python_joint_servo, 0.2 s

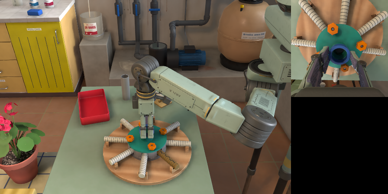R joints -73 103 73 103 74 103 143, 671 156 111, 0 0 -100, 5 -100 0, 53. Torso joints 607. Base. Camera 626 929 775, 5 -83 -56, -100 -4 -2
arm.servo_j([-1.267, 1.791, 1.275, 1.794, 1.285, 1.799, 2.494])
arm.gripper.move(0.053)
torso.move(0.607)
base.move(0.000, 0.000, 0.000)

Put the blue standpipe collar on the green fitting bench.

arm.servo_j([-1.261, 1.809, 1.250, 1.792, 1.261, 1.817, 2.496])
arm.gripper.move(0.049)
